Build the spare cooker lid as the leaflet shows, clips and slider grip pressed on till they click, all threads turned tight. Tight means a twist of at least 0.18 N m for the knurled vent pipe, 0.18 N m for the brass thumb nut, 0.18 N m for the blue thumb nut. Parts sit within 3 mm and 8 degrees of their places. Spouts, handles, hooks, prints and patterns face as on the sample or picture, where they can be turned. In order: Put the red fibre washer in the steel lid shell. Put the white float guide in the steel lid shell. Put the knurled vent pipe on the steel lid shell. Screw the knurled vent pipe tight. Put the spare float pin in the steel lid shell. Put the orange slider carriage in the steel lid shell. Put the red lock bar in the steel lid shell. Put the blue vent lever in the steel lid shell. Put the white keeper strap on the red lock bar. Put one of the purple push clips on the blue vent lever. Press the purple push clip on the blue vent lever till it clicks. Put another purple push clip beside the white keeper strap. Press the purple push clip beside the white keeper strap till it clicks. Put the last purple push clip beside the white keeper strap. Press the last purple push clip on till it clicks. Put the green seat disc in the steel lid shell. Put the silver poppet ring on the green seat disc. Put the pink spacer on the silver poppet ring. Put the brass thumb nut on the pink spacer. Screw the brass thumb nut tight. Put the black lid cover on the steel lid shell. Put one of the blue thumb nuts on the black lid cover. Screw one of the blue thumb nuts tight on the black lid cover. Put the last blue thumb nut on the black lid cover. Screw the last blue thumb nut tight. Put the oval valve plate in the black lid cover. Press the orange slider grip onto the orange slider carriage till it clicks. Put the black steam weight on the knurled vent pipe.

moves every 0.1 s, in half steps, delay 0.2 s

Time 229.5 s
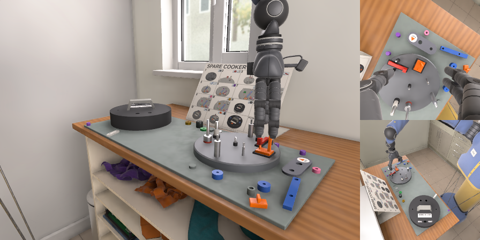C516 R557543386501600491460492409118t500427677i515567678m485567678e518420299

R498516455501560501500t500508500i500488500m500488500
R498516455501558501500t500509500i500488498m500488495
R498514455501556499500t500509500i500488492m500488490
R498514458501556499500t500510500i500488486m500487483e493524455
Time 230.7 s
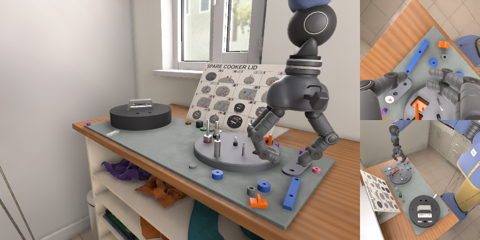C516 R557555357494600500401494514039t500463662i515526660m485524660e512437267

R498512472500538500500t500505500
R498510477500532500500t500507500
R498510483499524499500t500503500m500499500
R497510489500512497500t500503500
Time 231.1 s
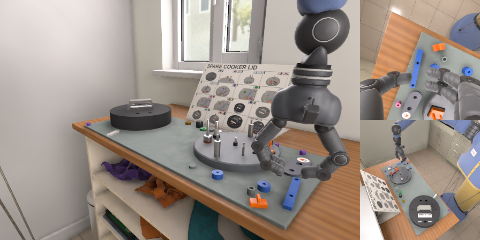C516 R557558350495600503411494546027t500472658i515521660m485521660e509440259

R496506496501504499500i500499500m500499500
R496500498500502500500t500503499i500497499m500497499
Rt500501500i500499500m500499500
Rt500501500i500501500m500501500
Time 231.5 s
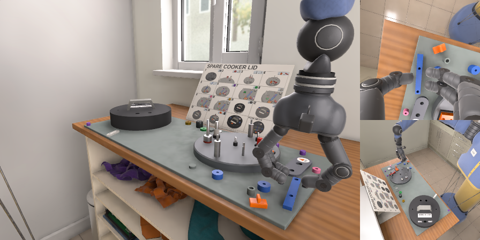C516 R557561347496600503417495556023t500476658i515521660m485521660e508443256

Rt500500501
R499504501
R497520500
R496526501
